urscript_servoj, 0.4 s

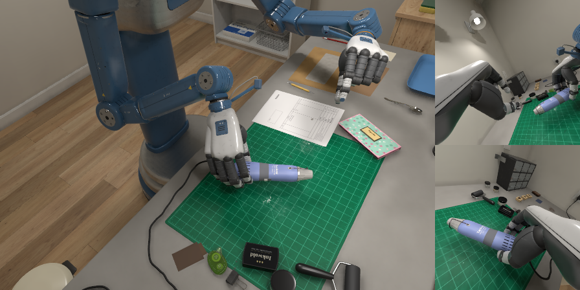R joints -2 13 -10 127 -21 -94 73, 609 -310 85, 28 11 -95, 49 -87 4, 52, tips 22 29 176, 30 102 178, 6 104 178, -18 100 172, -39 101 155. L joints 32 18 -27 90 96 -54 -50, 757 -52 247, 10 -73 -68, -30 63 -72, 17, tips 21 -39 177, 22 -94 179, 9 -61 105, -14 -59 91, -31 -56 84. Torso joints 413. Camera 915 -779 807, -45 51 -73, 80 59 -8
servoj([-0.0358, 0.2221, -0.1711, 2.2118, -0.3658, -1.6492, 1.2669]) # right
rq_move(157) # right
set_thumb([0.022, 0.029, 0.176]) # right
set_index([0.030, 0.102, 0.178]) # right
set_middle([0.006, 0.104, 0.178]) # right
set_ring([-0.018, 0.100, 0.172]) # right
set_little([-0.039, 0.101, 0.155]) # right
servoj([0.5501, 0.3169, -0.4690, 1.5687, 1.6701, -0.9349, -0.8812]) # left
rq_move(223) # left
set_thumb([0.021, -0.039, 0.177]) # left
set_index([0.022, -0.094, 0.179]) # left
set_middle([0.009, -0.061, 0.105]) # left
set_ring([-0.014, -0.059, 0.091]) # left
set_little([-0.031, -0.056, 0.084]) # left
set_torso([0.413])

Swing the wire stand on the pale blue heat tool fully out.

servoj([0.0315, 0.2276, 0.0683, 2.2149, 0.1696, -1.7173, 1.1023]) # right
rq_move(185) # right
set_thumb([0.025, 0.067, 0.166]) # right
set_index([0.029, 0.079, 0.173]) # right
set_middle([0.006, 0.093, 0.175]) # right
set_ring([-0.017, 0.095, 0.171]) # right
set_little([-0.039, 0.100, 0.155]) # right
servoj([0.5467, 0.2671, -0.5020, 1.5354, 1.6365, -0.8995, -0.9009]) # left
rq_move(219) # left
set_thumb([0.021, -0.038, 0.177]) # left
set_index([0.021, -0.095, 0.179]) # left
set_middle([0.009, -0.062, 0.106]) # left
set_ring([-0.014, -0.057, 0.094]) # left
set_little([-0.030, -0.056, 0.084]) # left
